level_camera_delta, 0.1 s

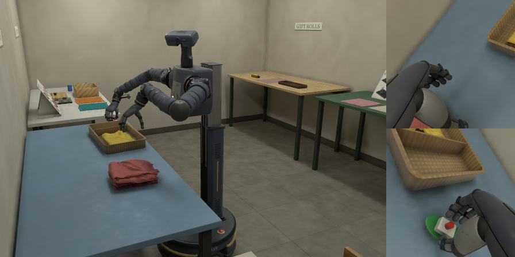R -601 686 2445, 0 100 0, -41 0 -91, 36, tips 15 21 124, 21 71 125, 4 73 125, -12 72 122, -27 74 109. L -323 522 1709, 10 100 1, 99 -10 13, 80, tips 15 1 124, 21 -95 125, 4 -94 125, -12 -95 121, -28 -95 106. Base. Camera 724, 0 30 96, 100 1 0

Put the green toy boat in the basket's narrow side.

R500500500500500500493t500504500i500495500m500496500r500495500l500495500 L500500500500500500499t500500499i500501500m500501500r500501500l500500500 B500500500
